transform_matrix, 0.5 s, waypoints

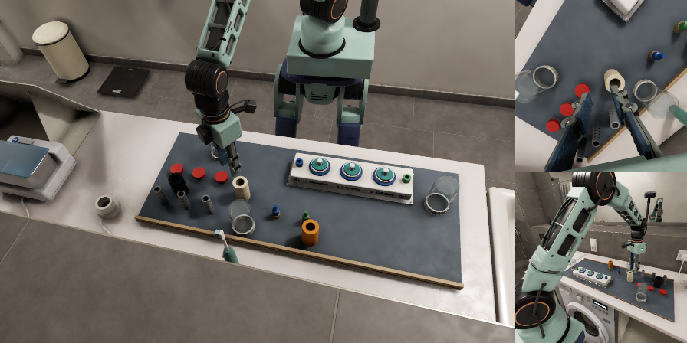R 542 -182 139, 0 1 -100, 62 78 1, 36. Base. Camera 1085 81 914, -55 -19 -81, -20 97 -9
matrix: -0.783 0.622 0.003 0.542 0.622 0.783 0.005 -0.182 0.001 0.006 -1.000 0.139; gripper: 0.036
base: 0.000 0.000 0.000

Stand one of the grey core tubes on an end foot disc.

matrix: -0.794 0.608 0.009 0.612 0.608 0.794 -0.003 -0.375 -0.009 0.003 -1.000 0.128
